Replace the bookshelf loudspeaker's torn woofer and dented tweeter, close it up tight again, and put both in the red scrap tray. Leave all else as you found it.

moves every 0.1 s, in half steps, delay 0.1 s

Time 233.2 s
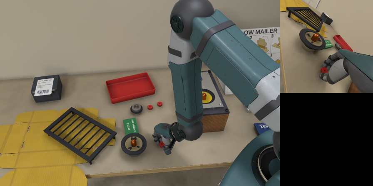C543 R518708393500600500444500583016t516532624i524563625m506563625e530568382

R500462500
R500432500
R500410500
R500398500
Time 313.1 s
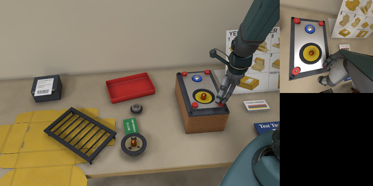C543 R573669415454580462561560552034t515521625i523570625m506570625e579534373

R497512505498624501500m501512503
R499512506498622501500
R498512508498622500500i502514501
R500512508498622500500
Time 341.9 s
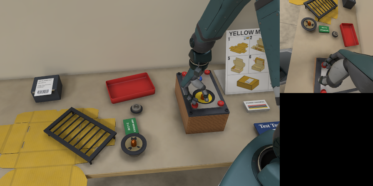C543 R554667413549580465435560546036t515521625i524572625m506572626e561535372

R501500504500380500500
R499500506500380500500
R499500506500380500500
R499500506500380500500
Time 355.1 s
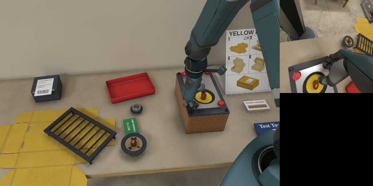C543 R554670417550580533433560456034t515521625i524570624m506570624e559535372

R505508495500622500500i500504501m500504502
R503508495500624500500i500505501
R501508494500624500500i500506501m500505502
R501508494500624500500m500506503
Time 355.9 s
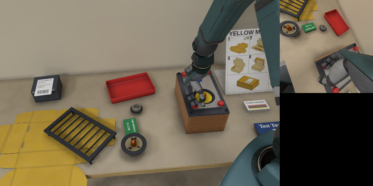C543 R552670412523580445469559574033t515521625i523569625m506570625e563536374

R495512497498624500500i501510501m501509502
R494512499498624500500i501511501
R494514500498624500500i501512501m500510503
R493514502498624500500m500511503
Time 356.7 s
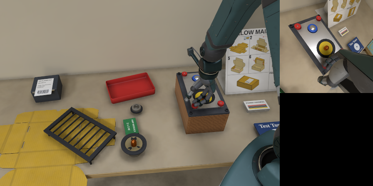C543 R547670415441580490579560514033t515521625i523569625m506570624e564533371

R498516508498624500500i502514502m501513504
R500516508500624500500i502515502m501513504
R500516508500616500500m500514504
R498516508500574500500
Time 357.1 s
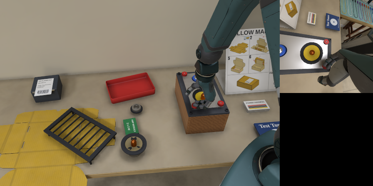C543 R548670418455580539560560447035t515521625i523570625m507571624e562533370

R497518505502530500500i503515501m500513504
R497518505502508500500i503515501
Ri503516501m499513505
hold
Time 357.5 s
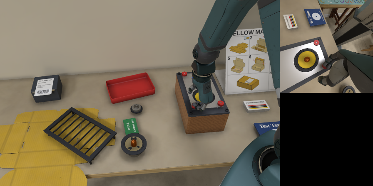C543 R549670419470580551541560431035t515521625i523571625m507572624e561533370

R497516505
R495506505
R495492505t500495500i503521500m499518503
R495480505504500501500t500483500i502532496m498531499
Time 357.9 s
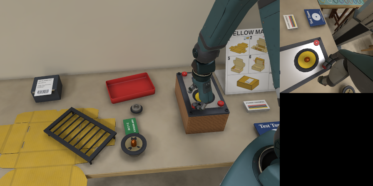C543 R549669419470581551541559430038t515521625i524574626m507574627e561533369

R494474500504496501500t500483500i501531494m498530496
R487478503504486501500i500523494m499523495
R477488511506476501500i498495501m500507497
R469496515508468502500i498484504m501488500
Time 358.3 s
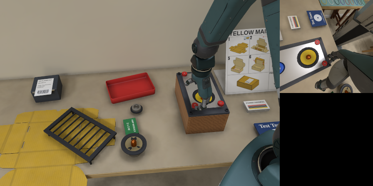C543 R548664420468580551542561433083t515507625i526606622m505603626e561530366

R468500515508464502500i498483504m501484501
R466502512508464502500m501487501
R467502510508464500500
R464502512508464500500i500499500
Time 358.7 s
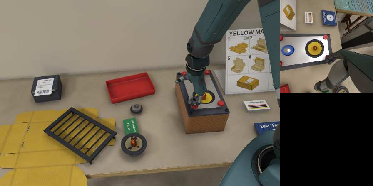C543 R540663423454576545558564450074t515504625i524592625m506593625e559530366

R464502512508464500500
R462502511508464500500
R463502509508464500500
R463502509507464498500
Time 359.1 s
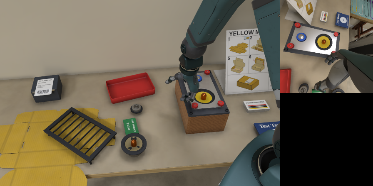C543 R531664425443574535569567472072t515503625i524590625m506591625e557532367

R461502509509462498500
R461500509509462498500
R461500507509464498500
R459502506509464498500
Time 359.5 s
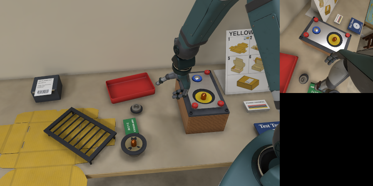C543 R523664427436573522574567496072t515503625i524590625m506591625e554533368

R460502504509464498500
R458500504511464499500
R458500504511464499500
R458500504509464496500
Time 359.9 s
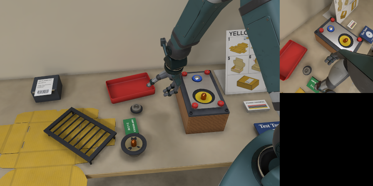C543 R514664427433573509573565520072t515503625i524590625m506591625e550535368

R456500503509464496500
R456500502511466497500
R457500500511466497500
R457500500511464497500
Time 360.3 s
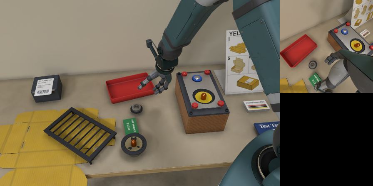C543 R505664428434575496566561544072t515503625i524590625m506591625e547537369

R455502499511464497500
R455500497511464497500
R456500495511466497500
R454500495511466497500
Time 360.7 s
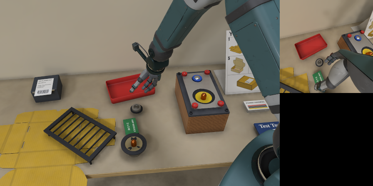C543 R496665427439578485553554565072t515503625i524590625m506591625e543539369

R454500495512464495500
R454500495512464495500
R454498493512466495500
R455500491512466495500
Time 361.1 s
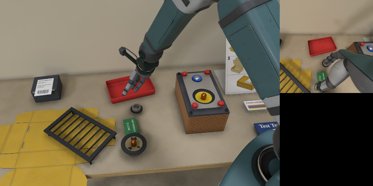C543 R487665426447581477535547581072t515503625i524590625m506591625e539541368

R453500490514466495500
R453500490514466495500
R453498488514466495500
R454500487514466495500
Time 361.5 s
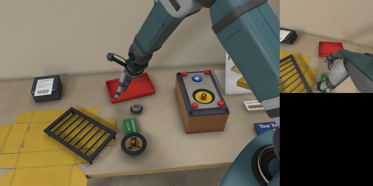C543 R478665425455585472517539591072t515503625i524590625m506591625e535543367

R452500484514466495500
R452500484514466495500
R452498484514466495500
R455500483516466496500
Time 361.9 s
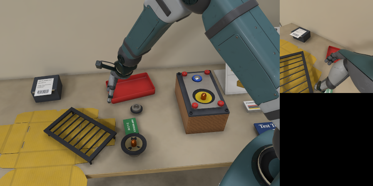C543 R468665421468590470491528596072t515503625i524590625m506591625e530545366

R455500481516466496500
R453500480516466496500
R453498480516466496500
R454500478516466496500
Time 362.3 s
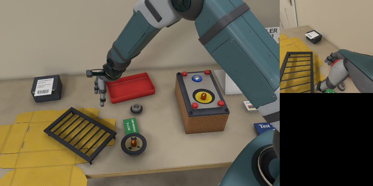C543 R459665418479594474468518593072t515503625i524590625m506591625e526547364

R456500479514470495500
R473500485509482498500
hold
hold
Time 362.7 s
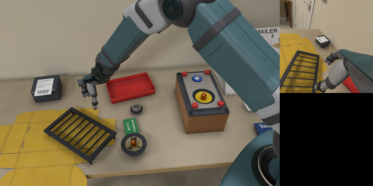C543 R451665415487597480450511586072t515503625i524590625m506591625e522549362

R500500500500500500500
hold
R497500497500498500500
R482500489507486498500
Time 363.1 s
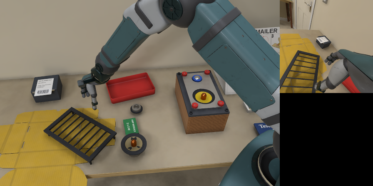C543 R450665414487597480449511585072t515503625i524590625m506591625e522549362

R466500481514474495500
R457500475517468496500
R455502474517466496500
R457510473517468496500
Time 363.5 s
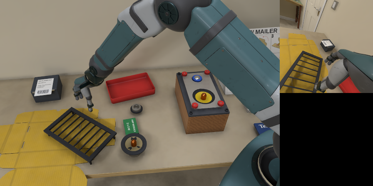C543 R445665411492599486436506577072t515503625i524590625m506591625e520551360

R461524474516470496500
R467554475513476497500
R475582484511482499500
R486600490506490500500
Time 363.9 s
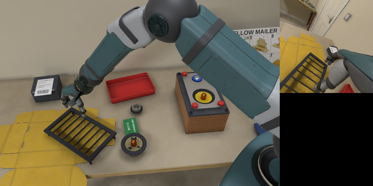C543 R437671407497600497421500561072t515503625i524590625m506591625e514556359

R495600497502496500500
R499580498
R500556498
R502528500
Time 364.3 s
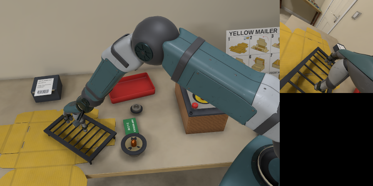C543 R435691406498600499418499557072t515503625i524590625m506591625e508571361

hold
hold
hold
hold
R500514500
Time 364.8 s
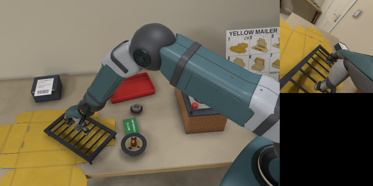C543 R435695406498600499418499558072t515503625i524590625m506591625e508574362

R502528500
R502530500
R500522500
R500512500
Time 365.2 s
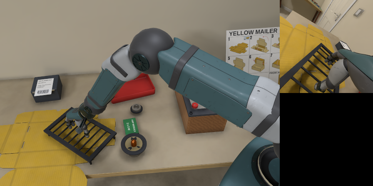C543 R435699406498600499418499558072t515503625i524590625m506591625e507578362

hold
hold
Rt500505500i500494500m500494500
Rt500511500i500488500m500488500
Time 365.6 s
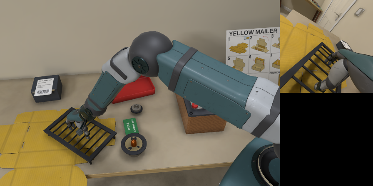C543 R435701406498600499418499558072t515504625i524590625m506591625e507579363

Ri500488500m500488500
Rt500504500i501500500m500499500
Rt500505500i500499500m500500499
Rt501512499i499496500m500497499
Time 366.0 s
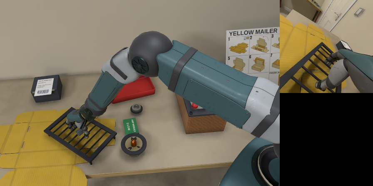C543 R435701406498600499418499558061t515508625i524583625m506583626e507579363

Rt501516499i499492500m500493499
Rm500492499
Rt501516499i499490500m500490499
Ri499490499m500491499
hold
R502496500
R502480500
R500458500
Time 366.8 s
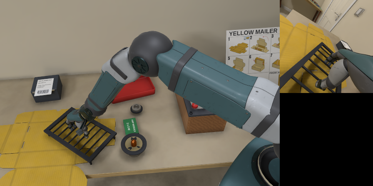C543 R435701406498600499418499558059t515509625i523583625m507583625e507579362

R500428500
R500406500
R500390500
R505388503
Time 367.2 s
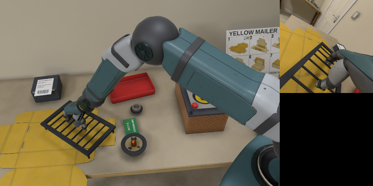C543 R435687406498600499418498558059t515509625i523583625m507583625e509568361

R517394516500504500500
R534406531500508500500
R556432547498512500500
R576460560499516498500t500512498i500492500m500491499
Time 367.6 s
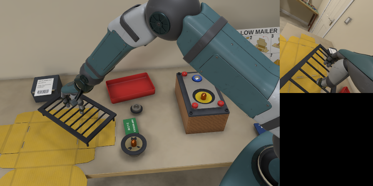C543 R439665409497600500420498560042t516520624i523576625m506577624e517552358

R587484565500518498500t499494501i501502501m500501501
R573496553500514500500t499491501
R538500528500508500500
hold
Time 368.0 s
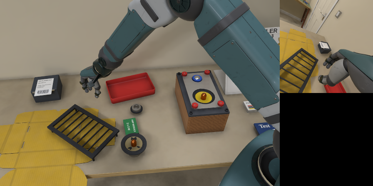C543 R455659421498600500428498569038t515521624i523575625m506575625e526545361

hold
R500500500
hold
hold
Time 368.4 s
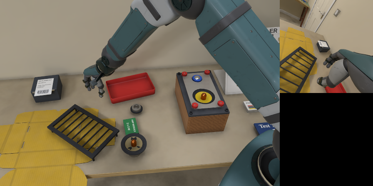C543 R456659421498600500428499570044t515517624i524576626m506576625e526545362

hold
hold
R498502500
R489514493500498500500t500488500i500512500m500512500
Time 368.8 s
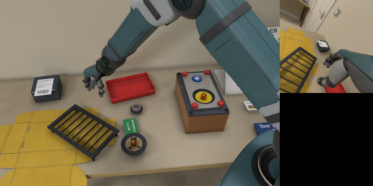C543 R456659421498600500428499570044t515517624i524576626m506576625e526545362

R477532486500496500500t500486500i500514500m500514500
R464556481500492500500
R457576475502490500500
R455586472502490500500
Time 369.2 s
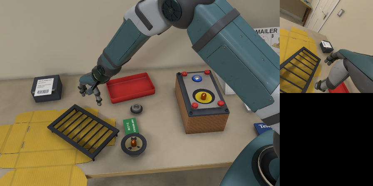C543 R450668418498600500425499567070t515505624i524589626m507590625e522550363

R454588468500490500500
R454586468500490500500
R458580469502490500500
R470564478
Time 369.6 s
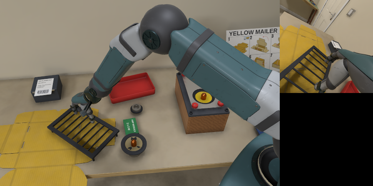C543 R441687412499600500421499561072t515504624i524590626m507590625e513565364

R483544485500496500500
R494522492
R497506497
hold
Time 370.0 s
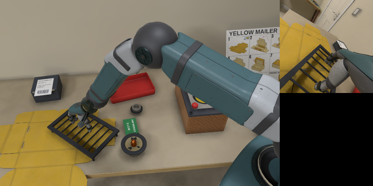C543 R437695410499600500419499559072t515504624i524590626m507590625e509574364

R500500500
hold
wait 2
R502514500
R502528500
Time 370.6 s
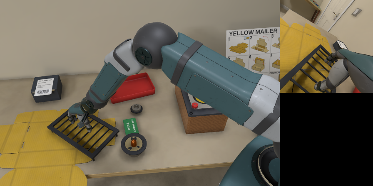C543 R437695409499600500419499559072t515504624i524590626m507590625e509574364

R500530502
R500522502
R502512500
hold
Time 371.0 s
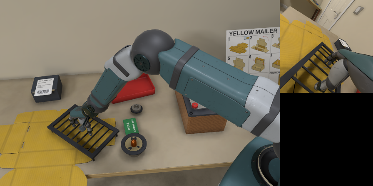C543 R437701410499600500419499559072t515504624i524590626m507590625e508579364

hold
Rt500506500i500495500m500494500
Rt500512500i500489500m500488500
Rt500512500i500489500m500488500
Rt500501500i500501500m500501500
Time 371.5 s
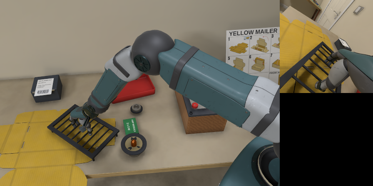C543 R437701410499600500419499559066t515506624i524587626m506587625e508579364

Rt500507500i500501500m500500499
Rt501513499i499498500m500496499
Rt501516499i499494500m500493499
Rt501514499i499493500
Rt501515499i500491500m499490499
hold
Ri500491499
R500496500
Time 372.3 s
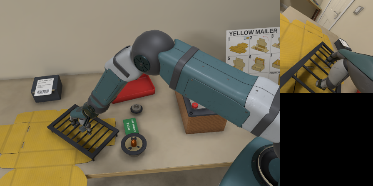C543 R437701410499600500419499559059t515510624i524584626m506584625e508579364

R500482500
R500460500t501517498i499493499
R500430500
R500406500
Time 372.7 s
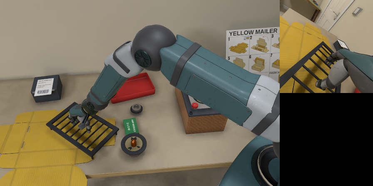C543 R437697410499600500419499559059t515510625i524584625m506584625e508576364

R502394500
R503392503
R516394512500504500500
R531402526500506500500
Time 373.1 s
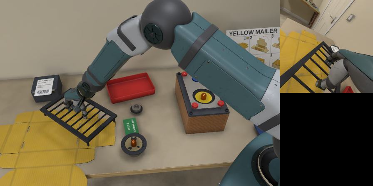C543 R438673410498600500419499559059t515510624i523584625m506584625e513560361

R553428542500512500500
R573454553498516500500
R586478560498518500500
R592492562500518498500t499517498m501492498
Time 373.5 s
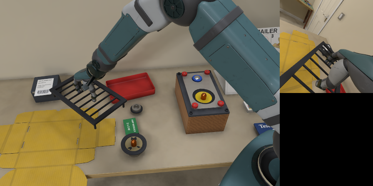C543 R451660419498600500425499567059t515510624i523584625m506584625e523548361

R595498559500518498500
R600500556500520500500
R601500552500520500500
R603500548500520498500
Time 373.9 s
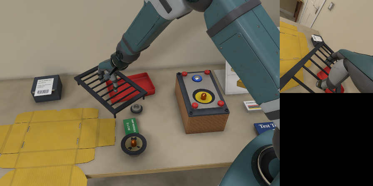C543 R471659431498600500436499576059t514510624i523584625m507584625e532543365

R604498544500518498500
R608498539500520498500t502516499m499491499
R609500533500520500500
R610500531500520500500
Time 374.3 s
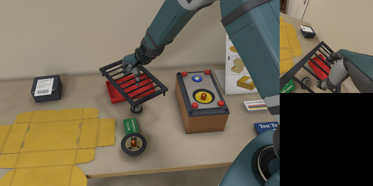C543 R493659439499600501447499585059t514510624i523584625m507584625e541540368

R611500526498520500500
R612498522498522500500
R614498516500522500500
R613498511500520498500
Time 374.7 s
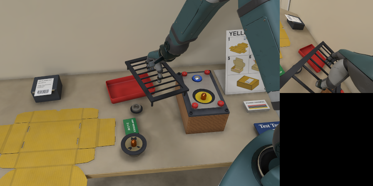C543 R516659444499600500462499592059t515510625i523584625m506584625e551537370

R614500506499520498500
R613500501498522500500
R614500495500522500500
R613502491500522500500
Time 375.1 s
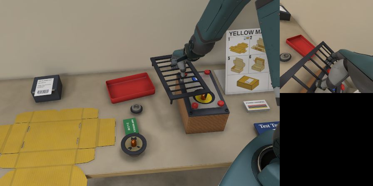C543 R537659444499600500475500597059t515510625i523584625m506584625e561533370

R604514487500522500500
R590530485500518500500
R562540491499512498500
R532540496
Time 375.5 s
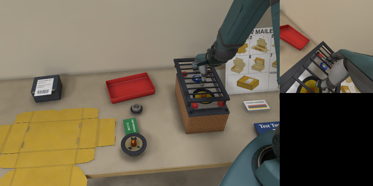C543 R559664441499600500491500600059t515510625i523584625m506584625e570533371

R513526499
hold
hold
hold
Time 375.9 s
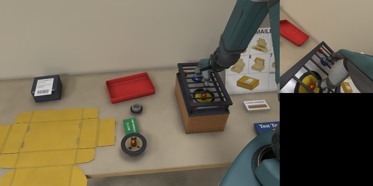C543 R562669441500600500493500600059t515510625i523584625m506584625e571536375

hold
hold
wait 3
R500502500
R500506500498500500500
